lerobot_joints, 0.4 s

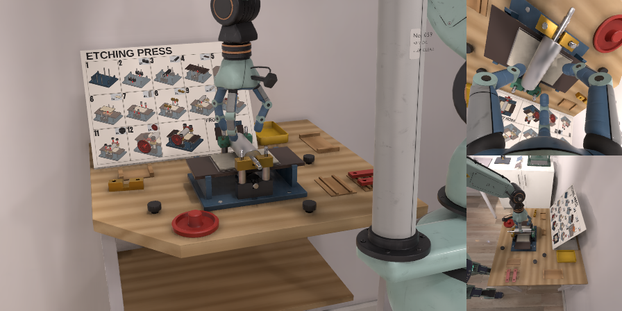R joints -30 28 101 -4 47 -56, 428 251 140, -1 0 -100, 3 100 0, 67, tips 0 -42 146, 36 21 146, -36 21 146. Torso joints 308. Base. Camera -558 561 482, 89 -27 -36, -30 -95 -2
{"j1.pos": -30.1, "j2.pos": 27.7, "j3.pos": 101.1, "j4.pos": -3.6, "j5.pos": 47.1, "j6.pos": -55.8, "grip.pos": 47, "thumb_x.pos": 0.0, "thumb_y.pos": -42.0, "thumb_z.pos": 146.3, "index_x.pos": 36.0, "index_y.pos": 20.7, "index_z.pos": 146.4, "middle_x.pos": -35.7, "middle_y.pos": 20.9, "middle_z.pos": 146.2, "t1.pos": 307.5, "forward.pos": 0.0, "left.pos": 0.0, "turn_left.pos": 0.0}

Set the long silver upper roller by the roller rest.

{"j1.pos": -30.1, "j2.pos": 27.8, "j3.pos": 101.4, "j4.pos": -3.5, "j5.pos": 46.3, "j6.pos": -55.7, "grip.pos": 48, "thumb_x.pos": 0.0, "thumb_y.pos": -42.2, "thumb_z.pos": 146.3, "index_x.pos": 35.9, "index_y.pos": 20.5, "index_z.pos": 146.3, "middle_x.pos": -36.0, "middle_y.pos": 21.1, "middle_z.pos": 146.2, "t1.pos": 307.6, "forward.pos": -0.2, "left.pos": -0.1, "turn_left.pos": 0.0}
